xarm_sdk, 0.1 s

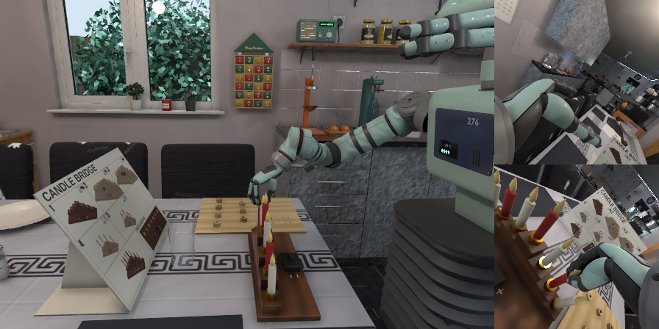R 558 -99 145, 7 2 -100, 96 26 7, 1, tips 12 30 104, 21 44 105, 5 44 102. L 456 357 504, 85 -51 -15, -52 -86 -4, 81, tips 13 10 103, 18 -89 104, 3 -89 105. Base. Camera 637 672 464, -5 -96 -26, -100 5 2
right.set_servo_cartesian([557.9, -98.8, 144.7, 175.7, 0.0, 105.1])
right.set_gripper_position(9)
right.move_thumb(11.9, 30.2, 103.7)
right.move_index(20.7, 43.5, 105.1)
right.move_middle(4.8, 43.8, 102.3)
left.set_servo_cartesian([456.3, 356.8, 503.7, -165.0, -81.2, -46.0])
left.set_gripper_position(850)
left.move_thumb(12.7, 10.3, 103.3)
left.move_index(17.8, -89.0, 104.3)
left.move_middle(3.4, -89.5, 105.3)
base.move(0.0, 0.0, 0.0)

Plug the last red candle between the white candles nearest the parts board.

right.set_servo_cartesian([558.1, -99.4, 147.8, 175.9, 0.0, 105.1])
right.set_gripper_position(49)
right.move_thumb(11.9, 28.2, 103.7)
right.move_index(20.6, 46.5, 105.1)
right.move_middle(4.8, 46.8, 102.3)
left.set_servo_cartesian([457.9, 356.7, 503.6, -164.9, -81.1, -46.1])
